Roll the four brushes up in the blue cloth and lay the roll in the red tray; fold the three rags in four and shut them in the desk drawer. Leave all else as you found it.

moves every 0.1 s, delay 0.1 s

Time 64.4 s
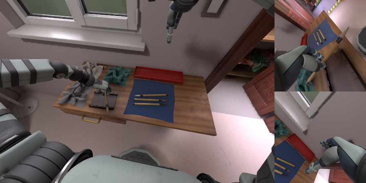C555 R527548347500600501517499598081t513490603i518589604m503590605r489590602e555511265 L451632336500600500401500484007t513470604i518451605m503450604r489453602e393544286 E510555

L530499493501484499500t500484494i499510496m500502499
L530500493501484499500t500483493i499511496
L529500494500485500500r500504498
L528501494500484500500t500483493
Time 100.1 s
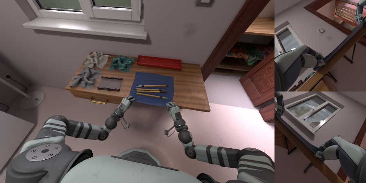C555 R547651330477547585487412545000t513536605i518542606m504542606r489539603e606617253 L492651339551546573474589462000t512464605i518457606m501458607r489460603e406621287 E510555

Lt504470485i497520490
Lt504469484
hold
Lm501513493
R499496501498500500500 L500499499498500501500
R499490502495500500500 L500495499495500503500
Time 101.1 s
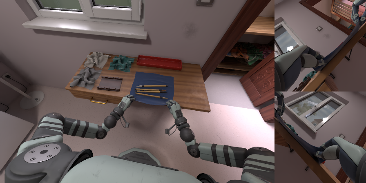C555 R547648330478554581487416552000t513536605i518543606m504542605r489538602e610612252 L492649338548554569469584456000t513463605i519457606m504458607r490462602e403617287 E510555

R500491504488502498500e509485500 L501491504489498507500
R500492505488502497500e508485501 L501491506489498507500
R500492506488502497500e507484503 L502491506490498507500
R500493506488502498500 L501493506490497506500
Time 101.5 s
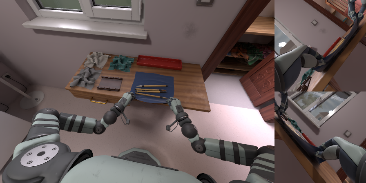C555 R547644332483569570485428567000t514536605i519543606m504542605r489538602e614605253 L492645340539569560463572442000t513463605i519457606m504458607r490462602e400610291 E510555

R500494506488502498500 L501494505489497506500
R500494506488502498500 L502494505489497506500
R499494506488503498500 L502494506489497506500e499482509
R499495506487503498500 L502494506489497506500
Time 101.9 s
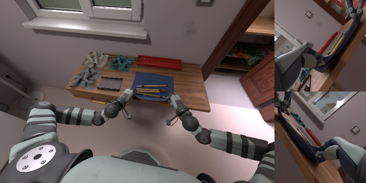C555 R547642335488581557485441580000t514536605i519543606m504542605r489538602e616598255 L493643342530581550459558430000t513463605i519456606m504458607r490462602e400604295 E510555

R499496505487502498500t501516494i497489496 L502495506490497506500
R501496505488502498500 L502496505490497506500
R501498506488503498500t501520491i498487494m500494497 L502497506490498506500e511478518
R501499507488503497500t503523489i499485493 L501498507489497506500e518479522
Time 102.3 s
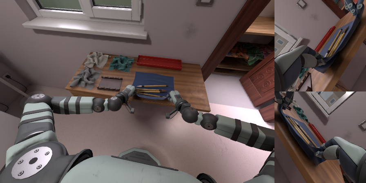C555 R547640337492590543487457589000t513536605i517544606m504541605r489538602e617589260 L494641345521590538458543420000t513463605i519456606m504458607r490462602e400596299 E510555

R501499505490503498500t503525487i499483492m501493496 L500498506490497505500e520486518
R501499501494502499500t503527486i497482492m501492496 L498499502e511492509
Rt501521491i498485494m500494497 Le504498502
Rt500514495i498490496m500496498
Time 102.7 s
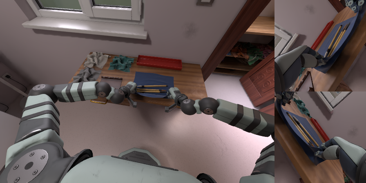C555 R548640339496595531490468594000t514537605i518544606m504542605r489538602e613583266 L494640347514595528459531414000t513463605i519456606m504458607r490462602e406589305 E510555

Ri499489496
Rm501496498
hold
R500500499 L500501499
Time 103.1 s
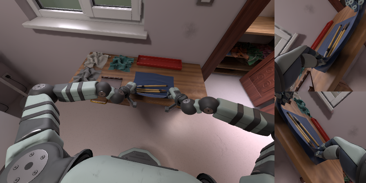C555 R548639339496595531490469595000t513537605i518544606m504542606r489538602e613583267 L493640347514595527458530414000t513463605i519456606m504458607r490462602e406589306 E510555

hold
hold
hold
R500500503495501500500 L500499502495498502500
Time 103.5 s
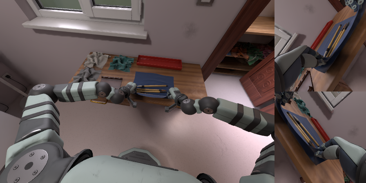C555 R548640339496595530490469595000t513537605i518544606m504542606r489538602e613583267 L493641347514595527458530414000t513463605i519456606m504458607r490462602e406589306 E510555

R501499506489503499500 L501499506490496504500
R502499508487505499500t501516493i499488495m500495497 L501498509488495505500
R502499508487505499500e483491522 L500498508488495505500
R502499507487505499500t501515494i498489495e483493520 L500498507488495505500
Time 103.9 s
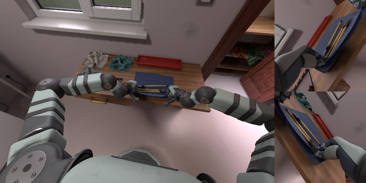C555 R548640341498599516495484599000t513537605i519544606m503542606r489538602e609579273 L494641349507599514462516409000t513463605i519456606m504458607r490462602e413586310 E510555

R502499506486505499500i497489496e483492520 L501498507488495505500
R502499506486504499500 L501498507488496506500
R502499507487504499500t501514495 L500498507488496506500e521482510
R502500508487504499500 L499498508488495505500e521478508
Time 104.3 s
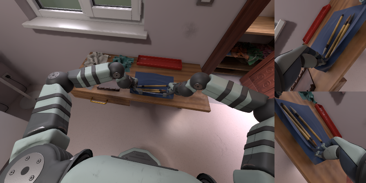C555 R549640344499600496501504600000t513537605i518544606m503542605r489538602e602576281 L494641352500600496468496405000t513463605i519456606m504458607r490462602e422582315 E510555

R502500507488504499500 L499499507489495505500e521481507
R501499503493503500500t501517493i498487495m501494497e488493509 L499499504493497503500e513488504
R501499500t502520491i498485494 Le505496501
R501499498500500499500t502522489i498484493m501493496
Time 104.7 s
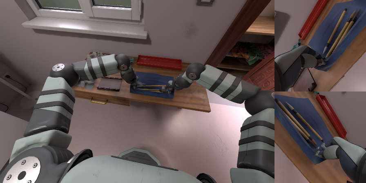C556 R549640345498598482507518598000t513537605i518545606m504542606r489538602e595573286 L494640354495598483474482405000t513463605i519456606m504458607r490462602e430574317 E510555

R501500498t503525488i499482492m500492496
Rt503528486i500480491m500491495
Rt503529485
B501500500
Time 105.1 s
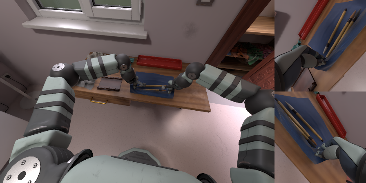C555 R550639346499598482507518598000t513537605i518544606m502540605r489538602e595572287 L494640354495598483474482405000t513463605i519456606m504458607r490462602e430574317 E510555

B508500500
B520500500
Rt503529485 B531500500
B537500501
